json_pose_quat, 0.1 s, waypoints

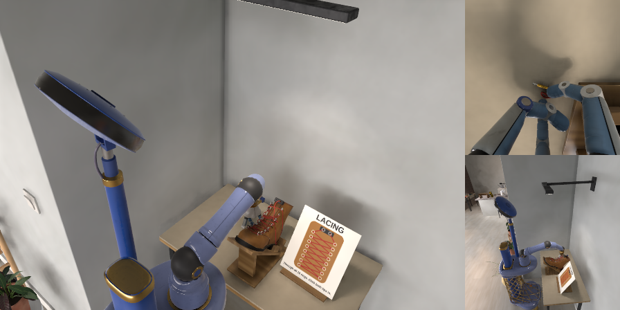R 592 108 821, -1 -1 -100, -50 -86 1, 24, tips 0 28 99, 14 8 133, -14 8 133. Base. Camera -517 -618 2174, 65 50 -57, 62 -79 2
{"arm": {"position": [0.592, 0.108, 0.821], "rotation": [0.005, 0.965, -0.261, -0.005], "gripper": 0.024, "thumb": [0.000, 0.028, 0.099], "index": [0.014, 0.008, 0.133], "middle": [-0.014, 0.008, 0.133]}, "base": [0.000, 0.000, 0.000]}

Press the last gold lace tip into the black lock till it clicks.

{"arm": {"position": [0.596, 0.115, 0.816], "rotation": [0.004, 0.975, -0.221, -0.010], "gripper": 0.023, "thumb": [0.000, 0.027, 0.098], "index": [0.014, 0.008, 0.132], "middle": [-0.015, 0.008, 0.133]}}
